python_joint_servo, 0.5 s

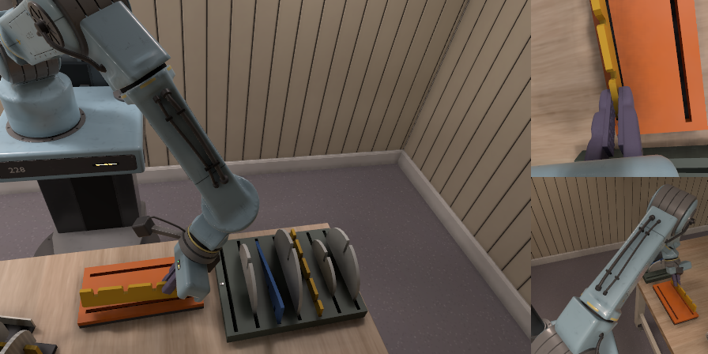R joints -29 57 16 90 -68 76 -38, 519 259 63, 8 -53 -84, -100 -1 -9, 5. Torso joints 520. Camera 895 280 641, -71 24 -66, 23 97 10
arm.servo_j([-0.506, 0.992, 0.284, 1.565, -1.183, 1.326, -0.662])
arm.gripper.move(0.005)
torso.move(0.520)

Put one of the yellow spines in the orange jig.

arm.servo_j([-0.499, 1.015, 0.289, 1.543, -1.170, 1.337, -0.696])
arm.gripper.move(0.000)
